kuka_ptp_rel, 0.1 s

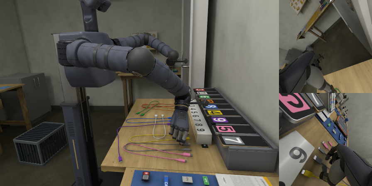R joints 86 19 -121 81 -101 95 -34, 511 -193 13, -19 -2 -98, 12 -99 0, 8, tips 18 30 106, 18 63 108, 7 44 74, -10 40 66, -21 39 60. L joints 112 63 -130 111 -95 105 -28, 390 413 144, -18 -7 -98, 34 -94 0, 71, tips 15 12 123, 15 -104 124, 6 -43 74, -10 -40 67, -21 -39 60. Torso joints 705. Base. Camera 535 -877 432, -26 93 -28, 97 25 -5

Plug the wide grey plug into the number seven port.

R: PTP_REL {A1 -0.43, A2 -0.29, A3 -0.12, A4 -0.65, A5 -0.16, A6 -0.29, A7 -0.14}
R: GRIP(8.7)
L: PTP_REL {A1 -0.04, A2 -0.04, A3 0.00, A4 -0.11, A5 0.00, A6 -0.04, A7 -0.08}
L: GRIP(71.5)
